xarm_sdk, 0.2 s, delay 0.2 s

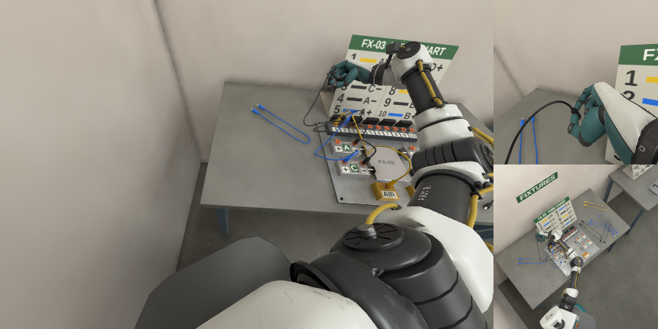R 535 -609 156, 39 62 -69, 91 -39 16, 2, tips 18 34 106, 19 57 108, 6 45 62, -10 43 56, -22 42 51. Base. Head -27 48. Camera 144 -42 486, 46 -30 -84, -44 -89 7
arm.set_servo_cartesian([535.1, -608.7, 155.8, 167.0, -45.2, 75.9])
arm.set_gripper_position(18)
arm.move_thumb(18.0, 33.9, 106.3)
arm.move_index(19.1, 56.8, 108.2)
arm.move_middle(6.2, 45.0, 62.3)
arm.move_ring(-9.9, 43.0, 55.6)
arm.move_little(-21.7, 41.6, 50.6)
base.move(0.0, 0.0, 0.0)
head.move(-26.8, 48.0)

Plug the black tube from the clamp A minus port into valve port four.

arm.set_servo_cartesian([532.5, -609.4, 157.8, 166.4, -45.1, 76.3])
arm.set_gripper_position(0)
arm.move_thumb(18.9, 41.2, 102.7)
arm.move_index(20.3, 48.9, 103.4)
arm.move_middle(6.2, 45.0, 62.2)
arm.move_ring(-10.0, 43.1, 55.2)
arm.move_little(-21.1, 40.8, 51.3)
base.move(4.3, -1.0, 2.0)
